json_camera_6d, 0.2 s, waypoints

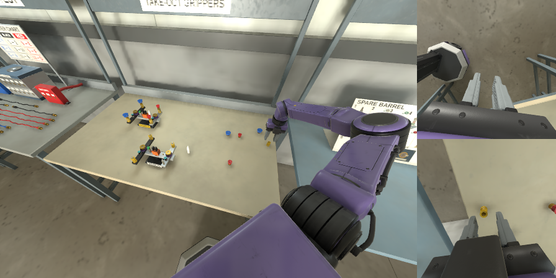R 360 -6 810, 0 66 75, -97 -19 16, 39. L -522 321 313, 0 67 75, -72 -52 46, 26. Base. Head -30 48. Camera 669, 0 -66 -75
{"right": {"position": [0.360, -0.006, 0.810], "rotation": [-0.250, 0.723, -0.644, -0.968, -0.189, 0.163], "gripper": 0.039}, "left": {"position": [-0.522, 0.321, 0.313], "rotation": [-0.698, 0.533, -0.478, -0.716, -0.521, 0.465], "gripper": 0.026}, "base": [0.000, 0.000, 0.000], "head": [-0.522, 0.844]}

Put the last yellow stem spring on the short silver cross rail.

{"right": {"position": [0.369, 0.002, 0.821], "rotation": [-0.257, 0.724, -0.640, -0.966, -0.189, 0.175], "gripper": 0.039}, "left": {"position": [-0.522, 0.322, 0.313], "rotation": [-0.691, 0.538, -0.482, -0.722, -0.517, 0.460], "gripper": 0.026}, "base": [0.000, 0.000, -0.001], "head": [-0.521, 0.844]}
